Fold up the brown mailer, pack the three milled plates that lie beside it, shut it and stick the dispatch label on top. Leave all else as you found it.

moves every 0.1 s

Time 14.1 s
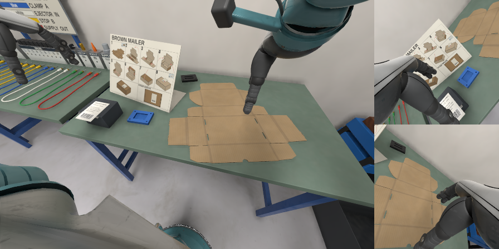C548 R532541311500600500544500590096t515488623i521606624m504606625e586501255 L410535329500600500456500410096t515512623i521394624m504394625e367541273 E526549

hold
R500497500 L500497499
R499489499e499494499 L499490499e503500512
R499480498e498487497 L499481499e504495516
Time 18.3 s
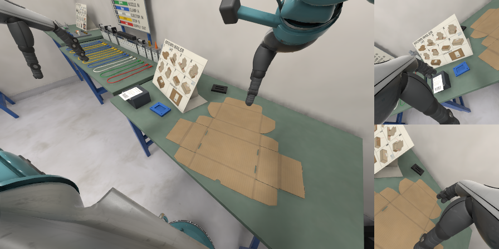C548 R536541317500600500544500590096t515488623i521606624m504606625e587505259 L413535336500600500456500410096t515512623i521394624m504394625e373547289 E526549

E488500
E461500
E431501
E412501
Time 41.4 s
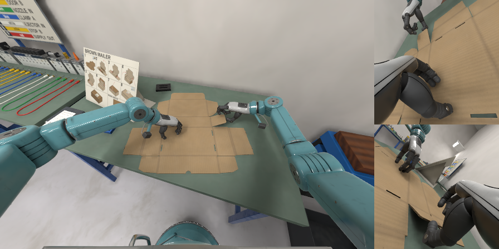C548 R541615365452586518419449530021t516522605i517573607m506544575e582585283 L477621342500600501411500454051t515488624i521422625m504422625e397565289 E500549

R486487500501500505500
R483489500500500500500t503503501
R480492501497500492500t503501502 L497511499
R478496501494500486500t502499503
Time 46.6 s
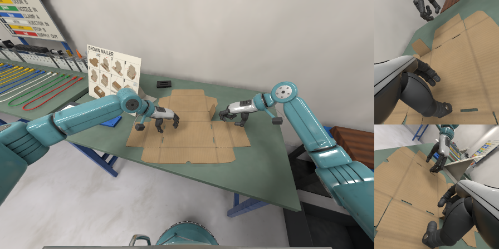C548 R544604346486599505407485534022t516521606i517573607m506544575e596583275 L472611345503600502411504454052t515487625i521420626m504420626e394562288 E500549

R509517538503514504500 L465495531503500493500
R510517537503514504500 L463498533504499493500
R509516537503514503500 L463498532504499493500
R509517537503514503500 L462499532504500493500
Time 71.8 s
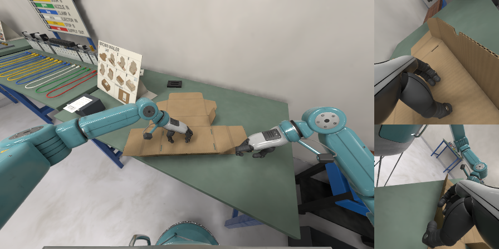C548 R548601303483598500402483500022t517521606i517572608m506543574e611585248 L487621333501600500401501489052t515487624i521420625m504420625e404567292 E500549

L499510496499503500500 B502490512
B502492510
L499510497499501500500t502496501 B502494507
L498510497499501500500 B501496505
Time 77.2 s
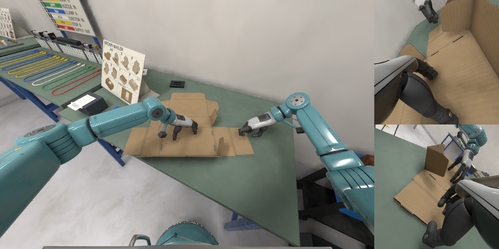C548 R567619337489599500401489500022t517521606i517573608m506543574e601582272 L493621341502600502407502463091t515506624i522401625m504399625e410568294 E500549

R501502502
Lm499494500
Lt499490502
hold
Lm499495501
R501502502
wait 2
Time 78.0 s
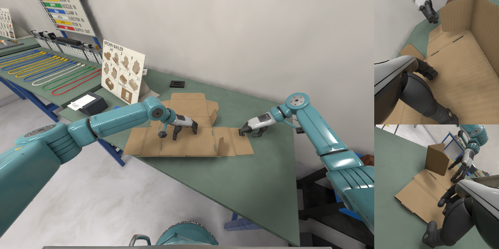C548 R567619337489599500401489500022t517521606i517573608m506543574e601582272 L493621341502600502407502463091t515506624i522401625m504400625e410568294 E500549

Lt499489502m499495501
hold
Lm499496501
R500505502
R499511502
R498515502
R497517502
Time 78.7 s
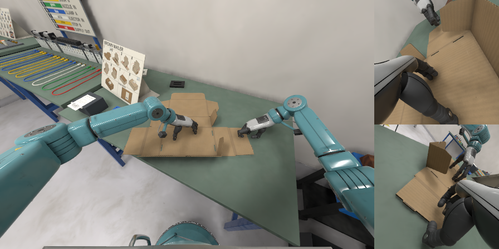C548 R566622337489599500401489500022t517521606i517573608m506543574e600583272 L493621341502600502407502463091t515506624i522401625m504400625e410568294 E500549

R495514502 Lm499497500
R493508502
R493503502 L500515499t498489501
R492503501 L502514499m499497501
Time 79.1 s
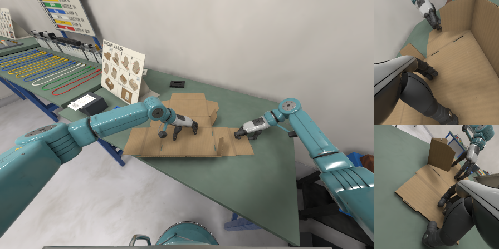C548 R564625338489599500401489500022t517521606i517573608m506543574e598584272 L493621341501600501407502462091t515506624i522401625m504400625e410568294 E500549

R493503501 L503514499
R494503501499500500500 Lt499488501
Rt500502499
Rt500503499 Lt501489502
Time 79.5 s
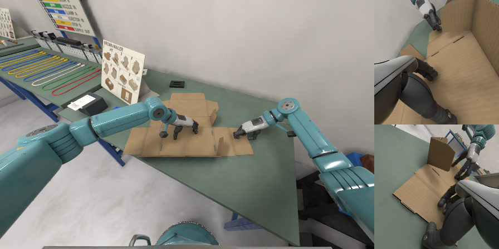C548 R563625338490600500400490500024t517519607i517573608m506543574e598584272 L494621341501600502407502462088t514505624i522401625m503403625e411568295 E500549

Rt500504499 Lm500493501
R496503501500500502500
R497501501500500509500t500505499 Lm500492501
R498500501500500516500t500506498 Lt502490502
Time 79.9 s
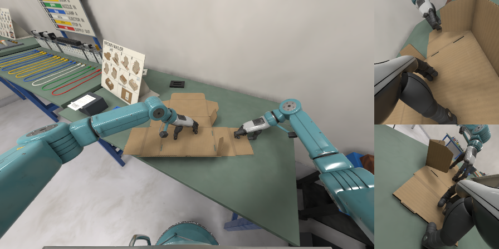C548 R563625338483598501402483501024t516519607i517573608m506543574e598585272 L494621341501600502407502462088t514505624i522401625m504403625e411568295 E500549

R499499501499500519500 Lm501492501
R498498501499499519500t500506498 Lm501491501
R497498501500499514500t501506499
R496498501500500509500t501507499 Lt502491501
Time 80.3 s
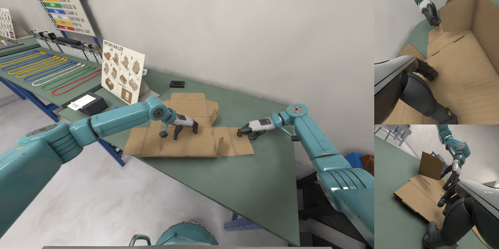C548 R563623337462593501407462500023t516520606i517573608m506543574e597585272 L494621342501600502407502462088t514505625i522401625m504403625e411568295 E500549

R496497502499500507500 Lm500490500
R496496502499499506500 Lt502492501
R495494501500499506500t501507499 Lm500489500
R495493501500500506500
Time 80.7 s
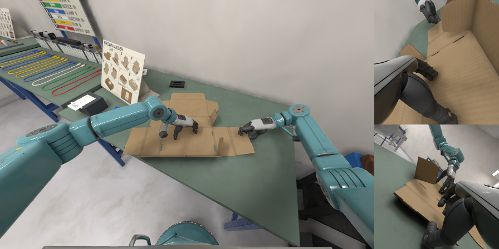C548 R563620337455589500411455500023t516520606i517573608m506543574e596585273 L494621342501600502407502462088t515505624i522401625m504402625e410568295 E500549

R494492501500500506500 Lm500489500
R493491501500500505500t501507499 Lt503492502m500488500
R492490501500500505500t501507500
R491490501499500506500 Lt503493502
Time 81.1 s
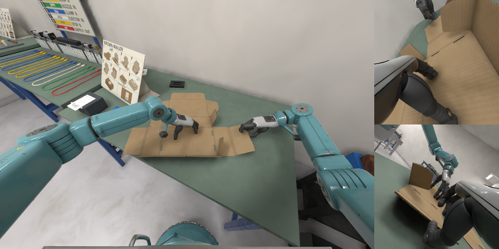C548 R561615337449586501414449501022t516521605i517573608m506543574e596585272 L494621342501600502407502462091t515505625i522401625m504398625e411568295 E500549

R489489502499499506500 Lm499492500
R487488502500499505500 Lt501495501i499502500m500498500
R485488501500500504500 L497515498t501491501i499506501m500502500
R488489501t500503501 L496515498t501485502i500510502m500505501
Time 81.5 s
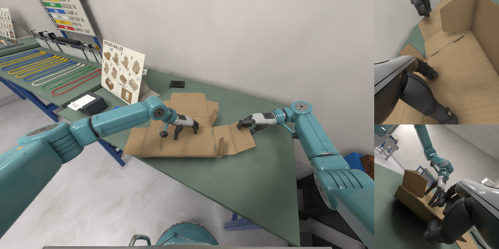C548 R556609337444583500417444500017t517526606i517573608m506543574e595586272 L494621341501600501407501463089t515505625i521404626m504397625e411568295 E500549

R499493501500500496500t500501501 L495514498t501484502m500506501
R509499501500500488500t500499501 Lt501487502i500506501m500506501
R514506502500500484500t500498500 Li500504501
R514513502500500484500t500498500 Lm500505501
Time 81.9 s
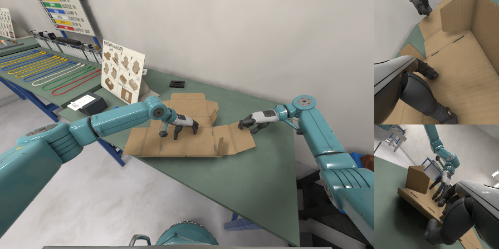C548 R560610338459591500409459500018t517525607i517573608m506543574e598584272 L493621341501600501407501463087t515504625i521405627m504398625e411568295 E500549

R512520501500500484500t500498499 Lt501489501
R510523501500500484500t500498499 Li500504500
R506517501500500490500t500498499 L497515498t501488501i500505500
Rt500498500
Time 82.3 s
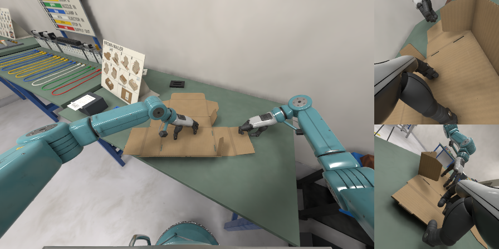C548 R564617337475597501403475500021t517522606i517573608m506543574e599583272 L493621341501600501407501463087t515504625i521405626m504398625e411568295 E500549

R501502501499500499500 Lt500491501i500502500
Lt500494501i500501500m500504500
Lt500496501i500499500m500503500
R500507501500500499500 Lt500497501i500498500
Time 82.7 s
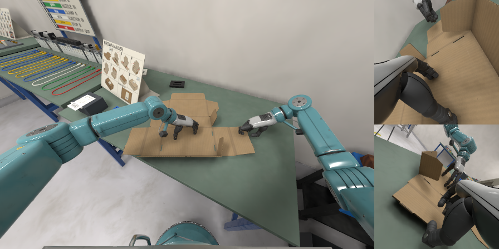C548 R565618337476597500403476500021t517522606i517573608m506543574e599583272 L494621341501600501407501463087t515504625i521406626m504399625e411568295 E500549

R500517500500500497500 Lt501498501i500497500m500502501
R497521500 Lt501499500
R493515501500500501500 Lt501500500m500501501
R488507501500500504500 Lt501496501i500500499m500502501
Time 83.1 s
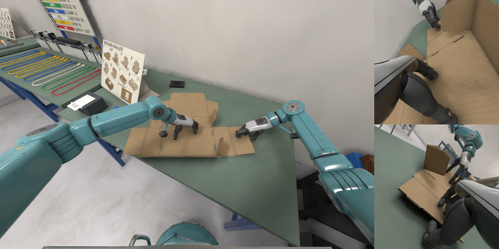C548 R563624337477597500403477500021t517522606i517573608m506543574e597585271 L494621341501600501407501463088t515505625i521403626m504400625e411568295 E500549

R486501501500500506500 Lt500496501m500501501
R487495501500500506500 Lt500497501i500499500
R488487501 Lt501498500
R486480501500500498500 Lt501499500m500500501
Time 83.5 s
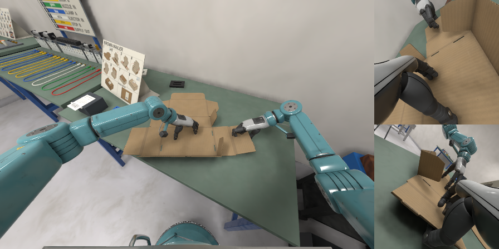C548 R557620337471596500404471500022t517521606i517573608m506543574e596587271 L494621341501600501407501463089t515505625i521402626m504400625e411568295 E500549

R483477502500500492500 Lt501497500i500501500
R478480502500500487500t499500500 Lm500501501
R474486501499500484500
R472488500499500485500 Lt500498501i500499500m500500501
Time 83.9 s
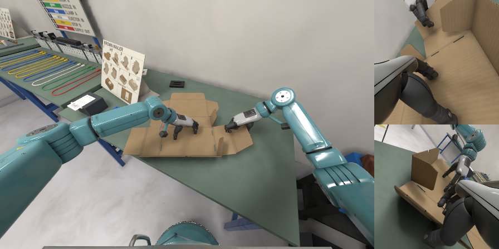C548 R548613337491600500400491500022t516521607i517573608m506543574e595584275 L494621341501600501407501463089t515505624i521403626m504400625e410568295 E500549

R473485498500500488500
R474481497500500492500 Lt500499501
R475476496t500501500
R474474497 Lt501496500i500502500m500501500
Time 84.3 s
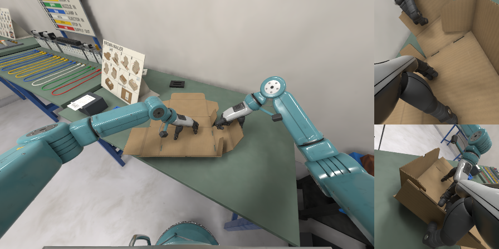C548 R538603336500600500400500501022t516521607i517573608m506543574e591582280 L494621341501600501407502463088t515504625i521402626m504400625e411568294 E500549

R472474499 Lt501491501i500505501m500503501
R472477501t501502499 Lt501486501i500508501m500504501
R472481501 Lt501489501i500505501m500504501
R474487502 Lt501492501i500502500m500503501
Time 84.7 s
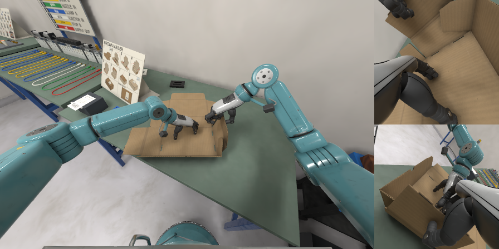C548 R527594335500600500400500500022t516521606i517573608m506543574e585579286 L494621341501600501407501463087t515504625i521404626m504399625e411568295 E500549

R476492502 Lt501495501i500501500m500502501
R488490502 L496509498t500496501i500499500
R505482501 L496500498t500497501m500501501
R515476501500502500500 L489489500499499501500t500499500i500499500e490490500
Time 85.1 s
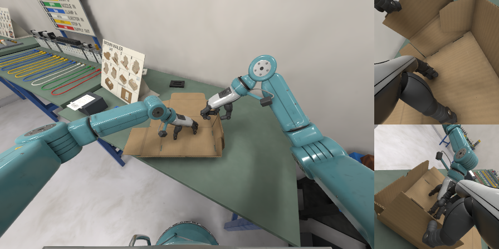C548 R524587335500600500400500501021t517522606i517573608m506543574e582576288 L492620340500600500407500463086t515502625i521403626m504399625e410568294 E500549

R512476501500505500500 L476479503499498500500
R498483502500509500500 L464474506500497500500t500504499i500497499
R483492503500512500500t500499500 L457477508500496500500
R480498503500511500500 L455478509500495500500
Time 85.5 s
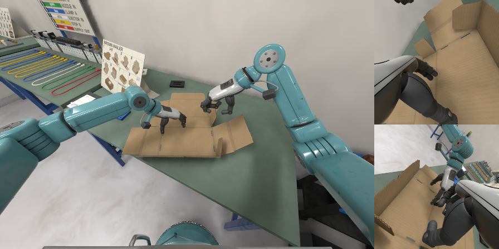C548 R522581336500600500401500515021t517522606i517573608m506543574e582574290 L477610343500600500409500458089t515505624i521401625m504400626e400562291 E500549

R488500501 L454479508499495500500
L464484506499496500500
L482492503
hold
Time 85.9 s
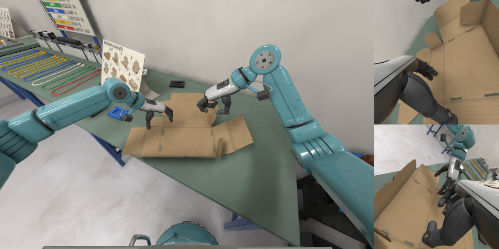C548 R520581336500600500402500517022t517521606i517573608m506543574e581574291 L465605345500600500411500454090t515505624i521400625m504400626e391558287 E500549

hold
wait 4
R500500499
hold
hold
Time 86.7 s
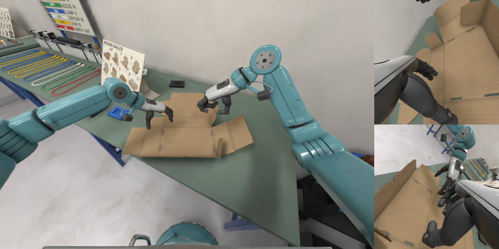C548 R520581336500600500402500517022t517521606i517573608m506543574e581574291 L465605345500600500411500454090t515505624i521400625m504400626e391558287 E500549

hold
Rt500499502i500501502m500500501
Rt501495509i500507511m499501512
Rt503484517i501520517m498509532
Rt500474515i502526513m498538546
Rt498474507i505519505m499559536
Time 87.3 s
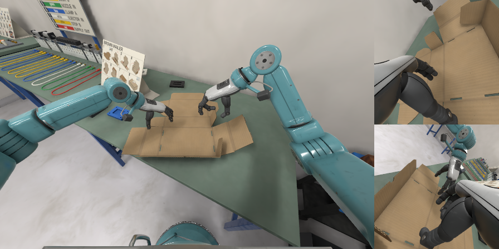C548 R520581336500600500402500517054t519505623i517594625m504554609e581574290 L465605345500600500411500454090t515505624i521400625m504400626e391558287 E500549

Rm500551517
Rt498493499i502505499m501525501
Rt499497499m500510499
hold
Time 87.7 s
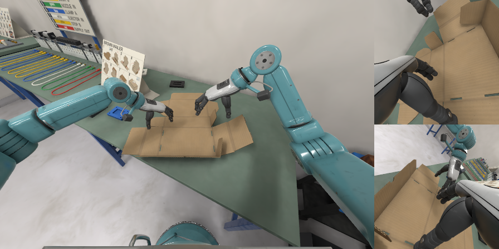C548 R520581336500600500402500517096t515489623i521605624m504604625e581574291 L465605345500600500411500454090t515505624i521400625m504400626e391558287 E500549

Ri500501500
Rt500499500
hold
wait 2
Lm500501500
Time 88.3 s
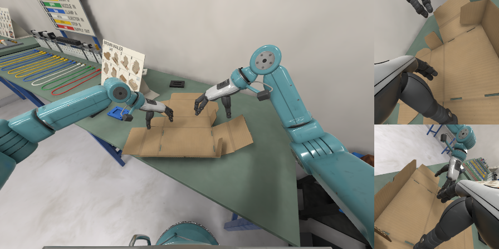C548 R520581336500600500402500517096t515488623i521606624m504606625e581574290 L465605345500600500411500454090t515505624i521400625m504400626e391558287 E500549

Lt501502500i499498500m500517497
Lt500504499i496496499m500542483
Lt500506499i495495499m501550461
Lt500505499i496496499m502534456
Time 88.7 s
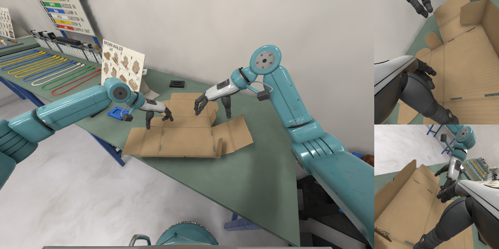C548 R520581336500600500402500517096t515488623i521606624m504606625e581574290 L465605345500600500411500454075t515509624i517396624m505443607e391558287 E500549

Lm502514469
Lm501503487
Lm500501495
hold
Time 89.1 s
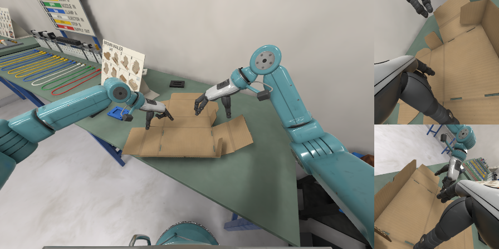C548 R520581336500600500402500517096t515488623i521606624m504606625e581574290 L465605345500600500411500454072t515512623i516394624m506456576e391558287 E500549

R491507501500503500500t500507501i500495501m500495500 L493498493500504499500t500495502i499505502
R476519504500507500500 L480495479501511498500t500489502i499511502
R463528506500509500500t500505501i500495501m500495500 L470493469501516497500i500511501
R460530507500510500500t500504501i500497501m500499500 L467492466501518497500t500489499i500512497e471494473
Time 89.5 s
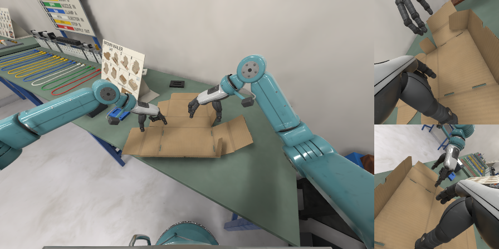C548 R511588338500600500403500525092t515494624i521601625m504602625e576577290 L458603338503600501406503466057t515503625i515405626m506457574e384558281 E500549

R463531506500510500500t500500501i500499500m500498500 L468492466500519497500t500491495i500511491e473492472
R467532506501509500500 L468492464500519497500t500491491i500512484e475492471
R476533504501507500500 L473494461500517496500t500489484i501511486
R488533502 L481498455500513495500t501490486i502510491
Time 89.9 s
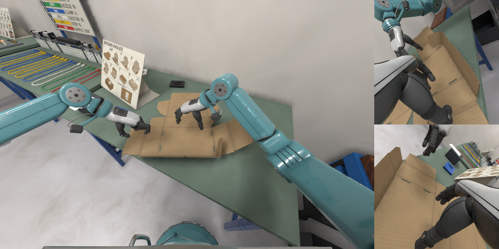C548 R498602340501600500407501538090t515494625i521599625m504600625e567583289 L445600323508600501401508491036t516490616i515421610m506457574e373555268 E500549

R497533500 L490503451500509494500t501489491i501503497
R500533500 L498506449499506493500t500496497i500503500
R500532500 L502506460499503494500t500496499i500502500
R500530500 L502504480t500499499
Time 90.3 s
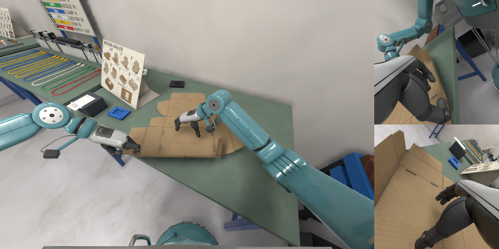C548 R497616340500600500408501538090t515494625i521600625m504600625e567588285 L444601303517599500401517501024t516481607i516427608m506457574e365552254 E500549

R501525500 Lt500493498i501507497m500500497
R501519500 Lt500501500i500501500m500500499
R501514499 Lt500497499i500504499m500500499
R501514499t500502500i500497500m500499501 Lt500502501i499497502m500500502
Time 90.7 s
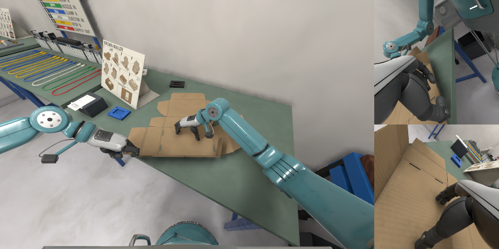C548 R496621341499600502408498538091t515493625i521600625m504598624e567590283 L444602302517598500402517501019t516478606i517431607m506457573e365552253 E500549

Rt500507501i500495501m500498501
Rt500510502i500494501 Lm500500501
Rt500509502i500497501
Rt500507502i500498501m500500502
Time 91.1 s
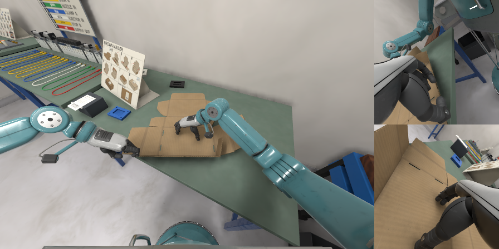C548 R496621341499600502408498538090t515492624i521597626m505597624e567590283 L444602302517598500402517501021t516479607i517428608m506457574e365552253 E500549

Rt500506501i500499500
Rt500505501m500501501 L500500502
Rt500506501i500499500m500500501 L500500503
Rt500505501
